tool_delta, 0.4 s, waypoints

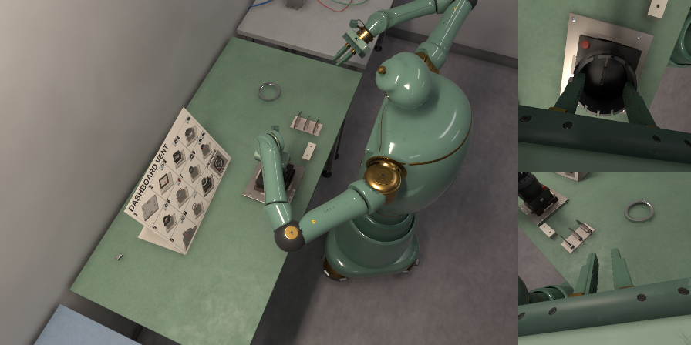R 256 1230 1184, -73 57 -38, -46 1 89, 20. L 0 1279 741, 7 98 20, 92 1 -39, 55. Base. Camera 1406, -4 87 49, 100 4 0

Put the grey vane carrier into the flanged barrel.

R500500500 L495500521500501500513 B500500500
